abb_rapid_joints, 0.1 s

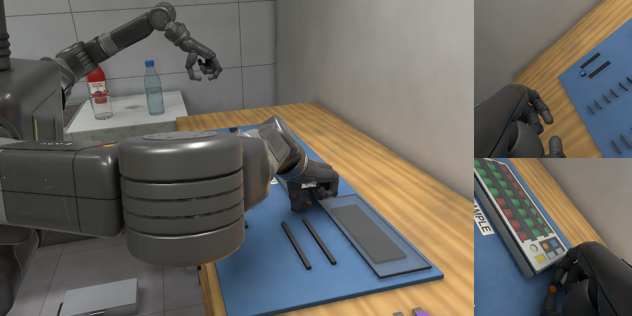R joints 108 37 -108 102 -123 42 -126, 587 -75 10, 11 6 -99, 86 49 13, 8, tips 18 30 106, 18 63 108, 7 43 74, -10 40 66, -22 39 59. L joints 146 90 -113 108 87 -76 17, 459 458 164, 0 0 -100, -100 4 0, 8, tips 17 -30 106, 18 -64 108, 7 -43 74, -9 -40 66, -22 -39 59. Torso joints 168. Base. Camera 330 -665 407, 17 90 -41, 98 -21 -5
T_ROB_R: MoveAbsJ [108.0,37.4,-108.2,102.4,-122.8,41.9,-126.3], vmax, fine, tool0;
T_ROB_R: g_MoveTo 8.2;
T_ROB_R: Set_thumb [17.7,30.0,106.2];
T_ROB_R: Set_index [18.1,63.3,107.9];
T_ROB_R: Set_middle [6.6,43.1,74.3];
T_ROB_R: Set_ring [-9.8,40.1,65.6];
T_ROB_R: Set_little [-21.9,39.4,59.2];
T_ROB_L: MoveAbsJ [146.5,89.5,-112.9,107.8,87.0,-76.3,16.6], vmax, fine, tool0;
T_ROB_L: g_MoveTo 8.0;
T_ROB_L: Set_thumb [17.5,-30.4,106.3];
T_ROB_L: Set_index [17.7,-63.6,107.7];
T_ROB_L: Set_middle [6.7,-43.3,74.0];
T_ROB_L: Set_ring [-9.5,-40.2,66.0];
T_ROB_L: Set_little [-21.7,-39.0,59.2];
Set_torso [168.0];
Set_base [0.0,0.0,0.0];

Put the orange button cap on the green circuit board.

T_ROB_R: g_MoveTo 0.9;
T_ROB_R: Set_thumb [17.7,35.0,106.2];
T_ROB_R: Set_index [18.1,58.4,107.9];
T_ROB_R: Set_middle [6.6,43.1,74.0];
T_ROB_R: Set_ring [-9.9,40.4,65.3];
T_ROB_R: Set_little [-21.7,39.3,59.2];
T_ROB_L: g_MoveTo 7.9;
T_ROB_L: Set_thumb [17.5,-30.2,106.4];
T_ROB_L: Set_index [17.9,-62.6,107.5];
T_ROB_L: Set_middle [6.7,-43.5,73.4];
T_ROB_L: Set_ring [-9.5,-40.2,66.2];
T_ROB_L: Set_little [-21.5,-39.3,58.5];
